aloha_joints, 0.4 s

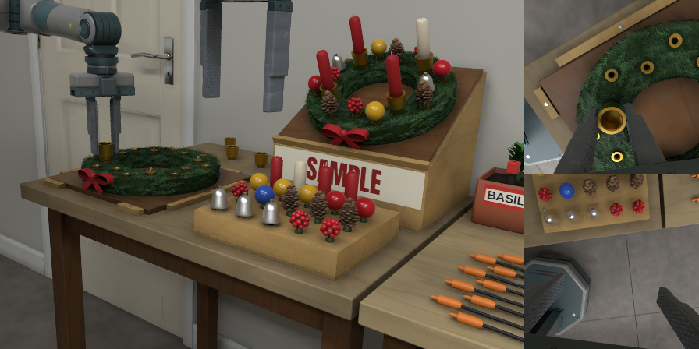R joints -20 124 26 120 -61 76 -140, 456 -394 269, 0 0 -100, 0 -100 0, 128. L joints 91 42 -96 123 -92 85 -13, 498 176 79, 0 0 -100, 100 -7 0, 35. Torso joints 620. Base. Camera 37 -976 358, 60 76 -26, 79 -61 4
[1.588, 0.738, -1.671, 2.148, -1.612, 1.485, -0.231, 0.27, -0.341, 2.168, 0.448, 2.102, -1.060, 1.329, -2.438, 1.00, 0.620, 0.000, 0.000, 0.000]

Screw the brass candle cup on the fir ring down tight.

[1.596, 0.735, -1.680, 2.144, -1.604, 1.481, -1.315, 0.00, -0.339, 2.170, 0.446, 2.101, -1.056, 1.330, -2.439, 1.00, 0.619, 0.000, 0.000, 0.000]
